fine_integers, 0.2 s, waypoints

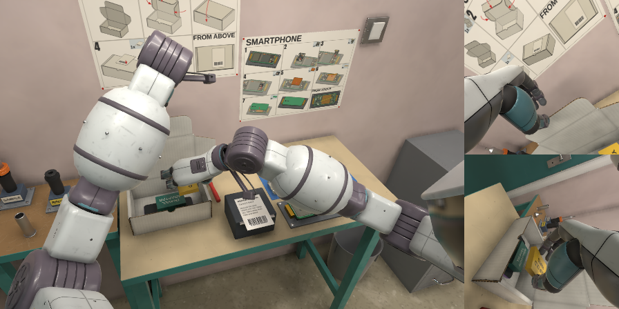R 756 132 131, 64 3 -77, 5 100 8, 46, tips 21 25 154, 30 94 155, 6 88 154. L 859 182 315, 24 19 -95, -97 0 -25, 22, tips 21 -37 153, 30 -79 155, 6 -79 154. Base. Camera 123 214 712, 75 -25 -61, -31 -95 2
75589,13166,13114,967,24474,819,4607,2145,2460,15353,3025,9427,15510,610,8786,15365,85852,18158,31487,-20254,19749,-531,2177,2149,-3687,15289,2974,-7905,15456,580,-7903,15419,0,0,0

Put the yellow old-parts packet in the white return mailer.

76413,17406,12629,1187,24342,786,3048,2257,3205,15250,2925,8527,15410,614,8712,15358,85848,18151,31486,-20251,19759,-556,2193,2169,-3598,15268,2972,-7934,15409,582,-7926,15428,-3,-1,2
